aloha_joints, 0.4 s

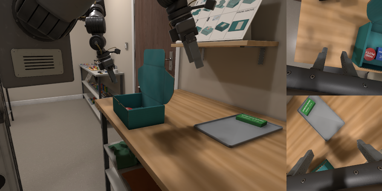R joints 145 48 -132 137 -76 5 32, 437 -389 264, 32 -22 -92, -68 -73 -6, 110. L joints 114 10 -114 139 -67 -17 22, 412 102 136, 33 -8 -94, -23 -97 0, 35. Torso joints 698. Base. Camera -18 -725 297, 58 77 -26, 80 -60 0
[1.993, 0.169, -1.997, 2.426, -1.164, -0.300, 0.390, 0.32, 2.538, 0.834, -2.309, 2.389, -1.331, 0.083, 0.552, 1.00, 0.698, 0.000, 0.000, 0.000]

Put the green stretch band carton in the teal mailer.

[1.993, 0.170, -1.997, 2.426, -1.163, -0.299, 0.389, 0.32, 2.240, 1.028, -2.255, 2.026, -1.187, -0.176, -0.289, 1.00, 0.698, 0.000, 0.000, 0.000]
